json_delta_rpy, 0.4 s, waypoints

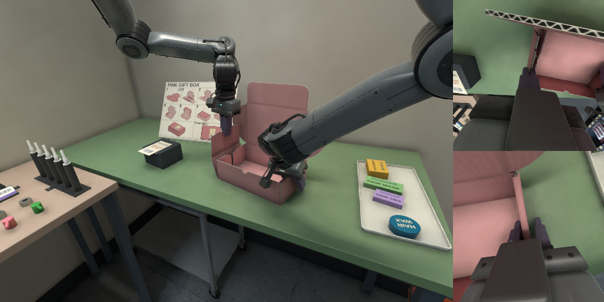R 298 -155 27, 45 -20 -87, -21 -97 11, 28. L 346 112 148, 1 7 -100, -21 -98 -7, 2. Base. Camera -307 -278 445, 77 47 -44, 49 -87 -7

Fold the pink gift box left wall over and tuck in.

{"right": {"position": {"x": 0.8, "y": -1.1, "z": -8.0}, "rotation": {"roll": -0.8, "pitch": -1.4, "yaw": -0.3}}, "left": {"position": {"x": -6.2, "y": -25.1, "z": 1.5}, "rotation": {"roll": 1.6, "pitch": -0.3, "yaw": -0.5}, "grip": 0.00}, "base": {"forward": 0.0, "left": -0.1, "turn_left": 0.0}}
